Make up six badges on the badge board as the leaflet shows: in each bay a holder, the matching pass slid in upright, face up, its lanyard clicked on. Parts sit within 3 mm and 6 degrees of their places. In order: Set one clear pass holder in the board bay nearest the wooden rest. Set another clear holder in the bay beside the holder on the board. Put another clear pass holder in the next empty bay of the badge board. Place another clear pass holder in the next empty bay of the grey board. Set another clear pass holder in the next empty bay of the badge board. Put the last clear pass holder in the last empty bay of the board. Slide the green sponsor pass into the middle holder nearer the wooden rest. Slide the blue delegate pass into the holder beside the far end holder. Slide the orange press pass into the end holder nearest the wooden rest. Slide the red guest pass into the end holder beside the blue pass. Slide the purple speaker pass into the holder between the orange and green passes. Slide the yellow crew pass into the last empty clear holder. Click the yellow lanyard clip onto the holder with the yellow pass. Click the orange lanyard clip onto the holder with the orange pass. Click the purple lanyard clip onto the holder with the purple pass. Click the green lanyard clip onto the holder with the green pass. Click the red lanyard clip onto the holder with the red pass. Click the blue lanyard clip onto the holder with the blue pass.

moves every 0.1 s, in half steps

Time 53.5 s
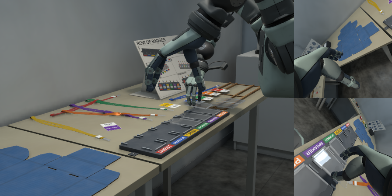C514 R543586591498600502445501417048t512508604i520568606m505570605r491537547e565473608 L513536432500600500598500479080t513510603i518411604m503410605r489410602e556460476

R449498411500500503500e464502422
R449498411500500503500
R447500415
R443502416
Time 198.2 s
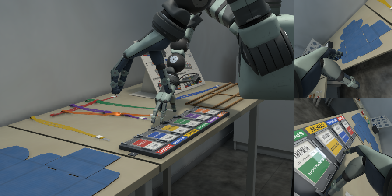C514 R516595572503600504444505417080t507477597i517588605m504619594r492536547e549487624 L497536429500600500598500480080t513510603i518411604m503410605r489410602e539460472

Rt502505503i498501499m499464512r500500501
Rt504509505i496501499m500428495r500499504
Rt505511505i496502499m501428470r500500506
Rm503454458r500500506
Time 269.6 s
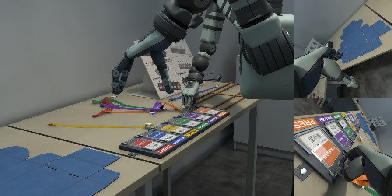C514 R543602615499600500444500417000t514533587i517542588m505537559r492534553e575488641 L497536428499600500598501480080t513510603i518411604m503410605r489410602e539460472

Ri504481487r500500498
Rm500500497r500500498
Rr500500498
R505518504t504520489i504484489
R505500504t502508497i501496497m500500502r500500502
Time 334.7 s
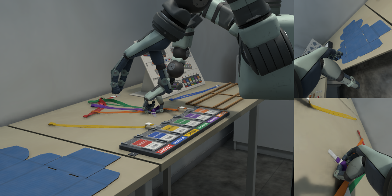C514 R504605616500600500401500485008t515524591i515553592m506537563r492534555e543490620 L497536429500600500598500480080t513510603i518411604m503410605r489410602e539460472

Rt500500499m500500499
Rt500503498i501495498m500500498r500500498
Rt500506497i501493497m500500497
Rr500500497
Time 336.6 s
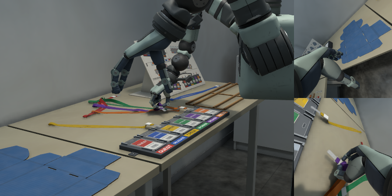C514 R511598611500600500408500460007t515525591i515552592m506538553r492535547e548484621 L497536429500600500598500480080t513510603i518411604m503410605r489410602e539460472

R516498491499466498500
R513498490499466498500
R513500490500466500500
R516500491498464501500
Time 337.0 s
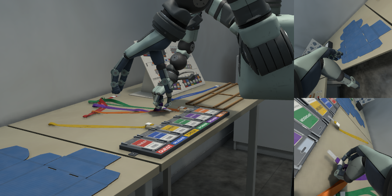C514 R514598609501600500421500438007t515525591i515552592m506538553r492536547e548485621 L497536429500600500598500480080t513510603i518411604m503410605r489410602e539460472

R516500491497464500500
R520500487499466498500
R525502484500468500500
R533502478500476500500
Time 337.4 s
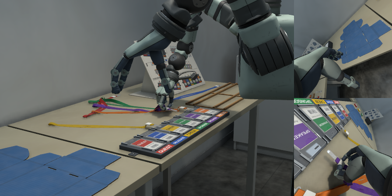C514 R518598607501600499439500421007t515525591i515552592m506538553r492536547e547486621 L497536429500600500598500480080t513510603i518411604m503410605r489410602e539460472

R535504477500488500500
R523502483
hold
hold
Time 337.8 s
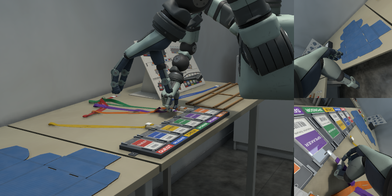C514 R522599603501600499444500417007t515525591i515552592m506538553r492536547e546486620 L497536429499600500598500480080t513510603i518411604m503410605r489410602e539460472

hold
hold
R503498500
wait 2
R504504499501498502500
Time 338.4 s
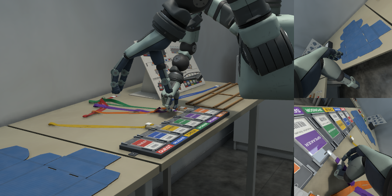C514 R522599603501600500444500417007t515525591i515552592m506538553r492536547e546486620 L497536429500600500598500480080t513510603i518411604m503410605r489410602e539460472

R509508498504496505500
R507510500
R504510499
hold
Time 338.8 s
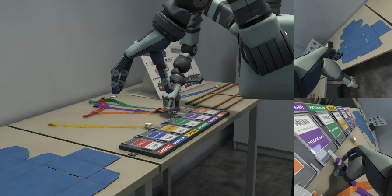C514 R523601603499600501445500417007t515525590i515552592m506538553r492536547e546488621 L497536429500600500598500480080t513510603i518411604m503410605r489410602e539460472

R502502499
hold
hold
Rt500503499i501496499
Rt501500500i500499500
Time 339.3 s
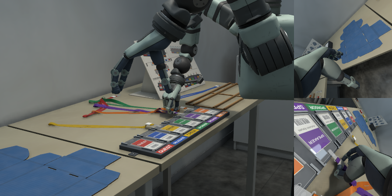C514 R523601603499600501445500417007t515525590i515552592m506538553r492536547e546488621 L497536429500600500598500480080t513510603i518411604m503410605r489410602e539460472

Rt500499500i500501500
hold
Rt500498500i500502500
hold
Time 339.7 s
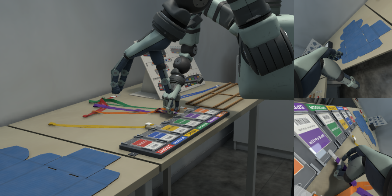C514 R523601603499600501445500417010t515523590i515554592m506538553r492536547e546488621 L497536429500600500598500480080t513510603i518411604m503410605r489410602e539460472

Rt499494500i499505500
Rt499495500i499506499m500499504r500499504
Rt499498500m500498506
Rm500499507r500500505
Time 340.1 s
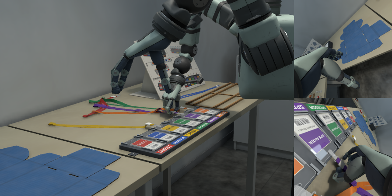C514 R523601603499600501445500417016t514519591i514559591m506536557r492535551e546488621 L497536429500600500598500480080t513510603i518411604m503410605r489410602e539460472

R503498500m499500505r500499505
R504494502m499501504
R504486502
R503478500r500500501
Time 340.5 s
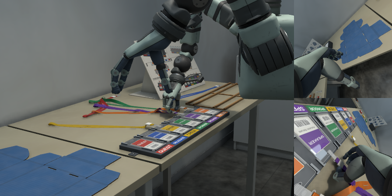C514 R523599603499600501445500417016t514519591i514560591m505537562r492534555e546487621 L497536429500600500598500480080t513510603i518411604m503410605r489410602e539460472

R502480499
hold
R501496502
hold
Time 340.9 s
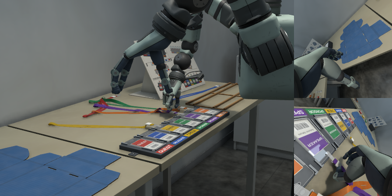C514 R523597603499600501445500416016t514519591i514560591m505537562r492534555e547485620 L497536429500600500598500480080t513510603i518411604m503410605r489410602e539460472

hold
R502500499
Rt500502500i500499500
R506500495t501505500i501495500
R512500493
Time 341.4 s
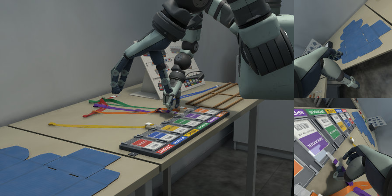C514 R524598603499600501445500417012t514522591i514557591m505537562r492534555e547485620 L497536429500600500598500480080t513510603i518411604m503410605r489410602e539460472

R516500491i500495500
R516498488t500502500i500495500
R514498489499500498500
R516500491t500502500i501495500
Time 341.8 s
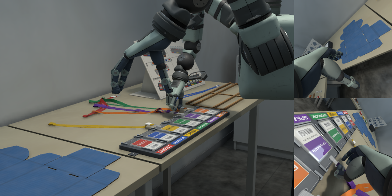C514 R527598601500600501445500417007t515525591i515552592m505537562r492534555e548484620 L497536429499600500598500480080t513510603i518411604m503410605r489410602e539460472

R516500491t500502500i501495500
R517500490t500503500i501495500
R517500490i500495500
R516500491t500503500i500495500
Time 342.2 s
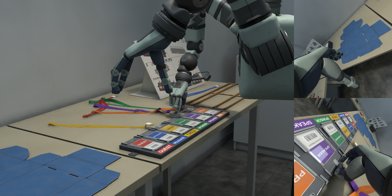C514 R530598599500600501445500417001t515528591i516547592m505537562r492534555e548484620 L497536429500600500598500480080t513510603i518411604m503410605r489410602e539460472

R514504492t500503500i501495500
R512508493t500504500
R508510494t499504500
R503512498t500505500
